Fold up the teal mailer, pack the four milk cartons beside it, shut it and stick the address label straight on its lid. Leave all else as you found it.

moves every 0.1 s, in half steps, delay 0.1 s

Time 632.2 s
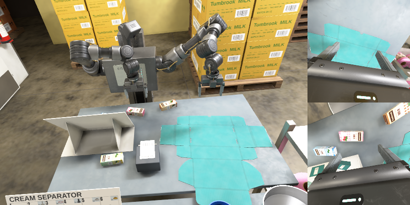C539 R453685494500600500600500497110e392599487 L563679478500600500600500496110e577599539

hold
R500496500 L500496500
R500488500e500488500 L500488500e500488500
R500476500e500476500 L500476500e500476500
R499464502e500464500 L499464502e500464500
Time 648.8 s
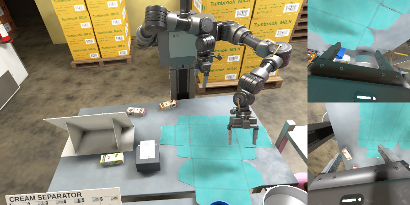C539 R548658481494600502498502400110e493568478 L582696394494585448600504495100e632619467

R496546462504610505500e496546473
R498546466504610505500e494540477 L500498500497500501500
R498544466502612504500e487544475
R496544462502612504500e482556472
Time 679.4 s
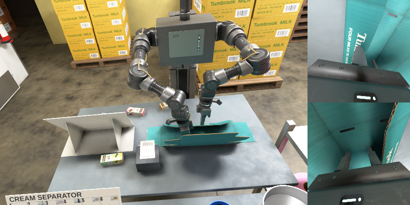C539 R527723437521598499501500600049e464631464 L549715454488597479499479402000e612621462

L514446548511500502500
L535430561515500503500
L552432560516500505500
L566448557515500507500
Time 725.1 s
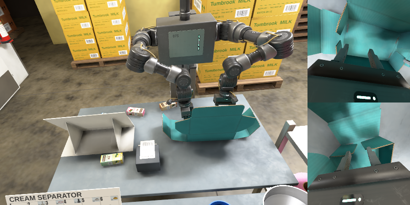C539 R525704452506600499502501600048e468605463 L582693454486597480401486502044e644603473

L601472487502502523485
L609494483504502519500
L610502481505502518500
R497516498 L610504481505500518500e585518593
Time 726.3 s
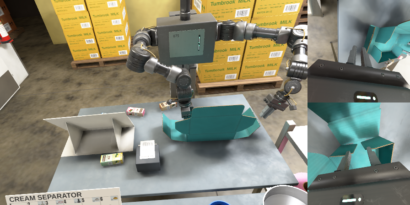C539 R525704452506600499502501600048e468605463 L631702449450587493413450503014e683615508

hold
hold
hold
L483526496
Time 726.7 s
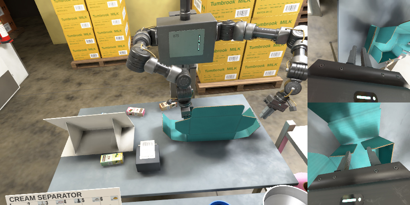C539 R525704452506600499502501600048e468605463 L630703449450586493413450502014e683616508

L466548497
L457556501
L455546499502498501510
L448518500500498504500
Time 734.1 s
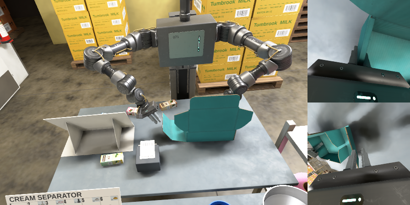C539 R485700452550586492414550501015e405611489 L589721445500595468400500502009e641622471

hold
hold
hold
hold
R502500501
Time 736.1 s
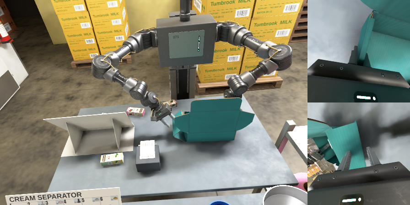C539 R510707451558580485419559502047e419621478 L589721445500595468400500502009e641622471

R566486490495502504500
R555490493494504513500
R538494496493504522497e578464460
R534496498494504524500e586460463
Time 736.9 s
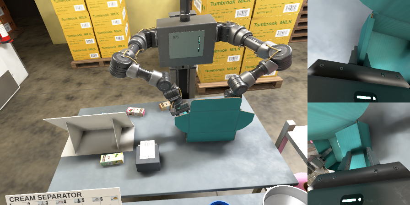C539 R528703449535590475407537503054e452608465 L589721445500595468400500502009e641622471

R504508498499500535496
R503526495499502531500
R500546493499502523486
R494552491498500522500
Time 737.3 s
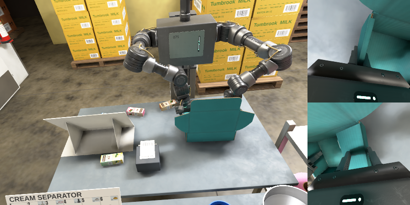C539 R528708448511596474401512503041e470606463 L589721445500595469400500501009e641622471

R493552493496500524496
R491550492494500527500
R493542493493500526490 L500504496
R493524496495500516486
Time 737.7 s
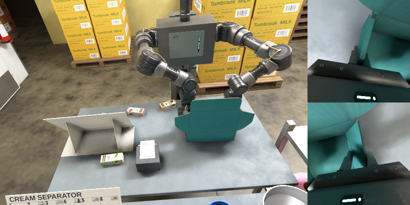C539 R527717447496596471400496503035e484612464 L589721445500595469400500502009e641622471

R498514499498500503490
R499510497498500499490
R499508497499500497490
R498504496499502490490
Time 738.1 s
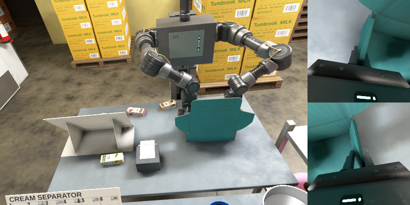C539 R526718447494595469400494502024e483613463 L590721445500595469400500502009e641622471

R495502497497502486490
R492504495494500494490 L498504496
R491506492494500501491
R494504494498500503492
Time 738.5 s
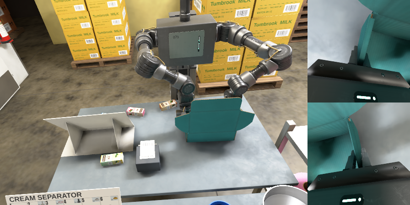C539 R525718446501594467400501502014e478613463 L589721445500595469400500501009e641622471

R496504495499502502493
R498502496499502502494
R498502496500500500495
R500502496500500500495
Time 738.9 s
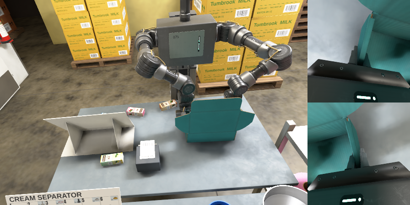C539 R525719446500594466400500502009e478613463 L589721445500595469400500501009e641622471

R499502497500502500495
R499502497498502499495
hold
hold
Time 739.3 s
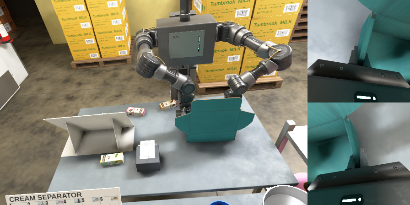C539 R524719446499594466400500502009e479614463 L589721445500595469400500501009e641622471

hold
hold
R499506497498502499508
R499510497
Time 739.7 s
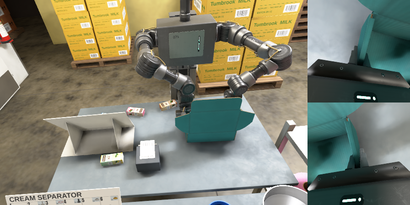C539 R524719446499594466400500502008e479614463 L589721445500595469400500501009e641622471

R499516497
R499520497500500500508e506512499
R501520498e508510498
R499524497
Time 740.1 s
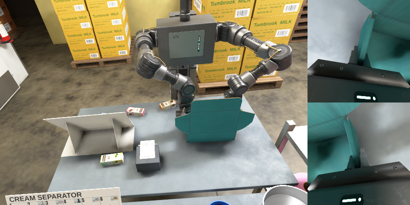C539 R524720446499594466400500502009e479614463 L589721445500595469400500501009e641622471

R499528497
R500530496
hold
hold
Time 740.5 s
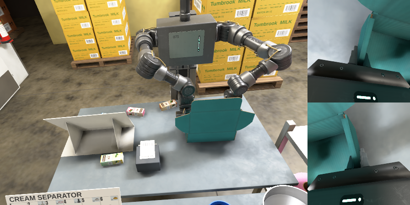C539 R525721446499595469400500503010e479615463 L589721445500595469400501501009e641622471

R500524493
hold
hold
hold
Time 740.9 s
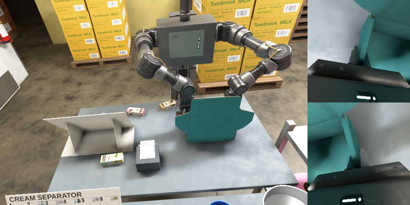C539 R525721447499595469400500503010e479615463 L589721445500595469400501501009e641622471

R500518493491500499490 L498498496493502500511
R500512493491500499510 L498494496493502500519
R500506493491500499509 L496488495
R500500493491500499516 L498484499493502500519
R499498494493500500500 L498468506
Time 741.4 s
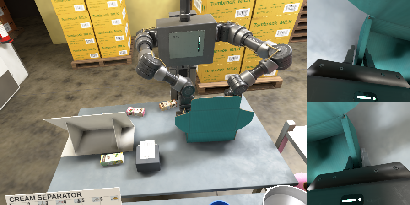C539 R525721446499595468400500503019e479615463 L589720445500594467400501501034e641621471

R498494496494500501511 L499450516497500501505
R498490499 L499424531
R500482504497500501509 L502404542500500500504e501418506
R502454516498500499500 L501394543500502500500
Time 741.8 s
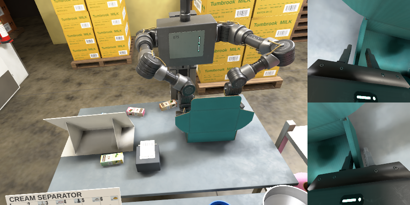C539 R524719446499594466400500503036e479613463 L589707450499594465400500502046e643609471

R500424529498500499504 L501388539500504500505
R502404542e499418509 L504384527500508500500
R502398549500502500506e506408516 L505386515500512500505e513388542
R502390537502510501500e507402522 L508384503498514499500e520388554
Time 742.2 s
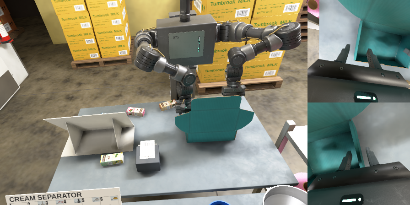C539 R525703453500594465400501503048e479597465 L590683456498593465400500506056e645588478

R500386522502518501507e503404528 L514392490498514499504e536418559
R501382503502526501500e498406532 L527420455498514499500e554466552
R500384488503530499506e498404539 L544458421499516502504e556510539
R504386479503534499500e499406545 L554486399499514502500e550528523
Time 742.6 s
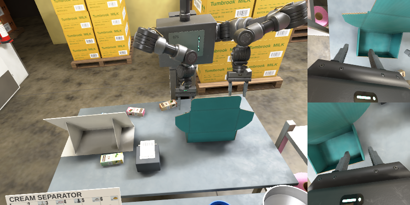C539 R525678456495594466401501517061e479577472 L594663451494593463401501517064e655579488

R502382478503534499506e508400558 L558498392497514501503
R500384481502532501500e510412559 L553502396497514501500
R499384483502534501506e510426554 L552500398496514500504
R502390475503536499500e521434556 L552500398496512500500
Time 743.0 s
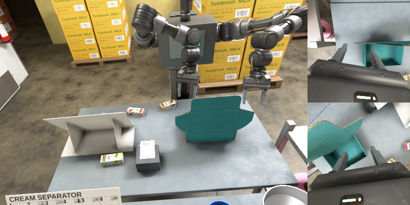C539 R525653452487594470409500541073e481558484 L606662428489592464404499527071e660585489

R501400458503536499500e532450550 L553502396497512501503
R505432427500536500500e550486523 L554510394497514501500
R506474399500536500500e568528491 L550524401496514500500
R505504386501534498500e580554476 L535556420496514500500
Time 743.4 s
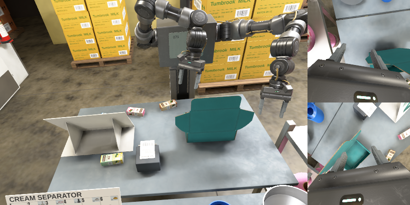C539 R526635440480595476423500564074e491554489 L617663407485592463407500537074e656589484

R505520393501530498500 L521588442497514501500
R503518433500518500500 L509606461497514501500
R502508475499506502500 L504608472496512500500
L500572486496508500500
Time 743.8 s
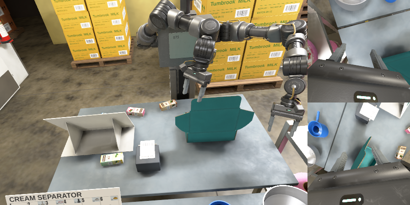C539 R527637422477595481436500577074e503565485 L622684394480591463412500547074e652602478

hold
hold
L497502501
hold
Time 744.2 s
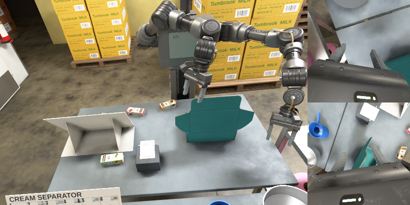C539 R527637423477595480436500577074e504565485 L622687394480591463413501549074e652605477

hold
L499500502
L498500503
hold
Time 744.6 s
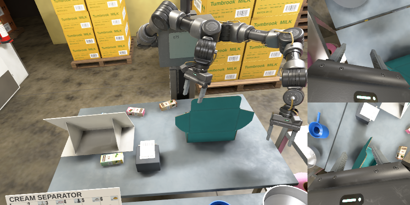C539 R527637422476595480436500577074e503565485 L622688394480591463413501548074e652605477

hold
hold
B503500496
B512500483
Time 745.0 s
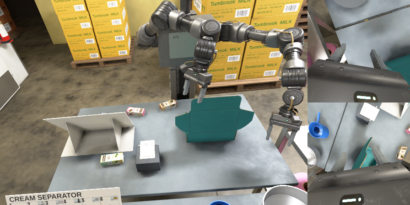C539 R527637422476595480436500577074e503565485 L621688393480590463413501549074e651605476

B523499468
R492506490 B528499461
L492506490 B523499469
B511500485
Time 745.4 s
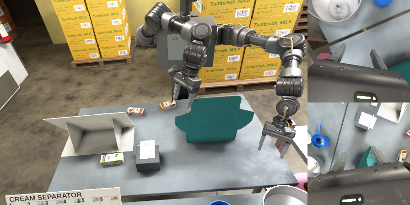C539 R508639411475595484444499583074e494565478 L600689372476591466418500558074e641605455

R509490515 L507492512 B502500492
B498500487
R507490526 B498500475
R492498512 L492492509 B499500464
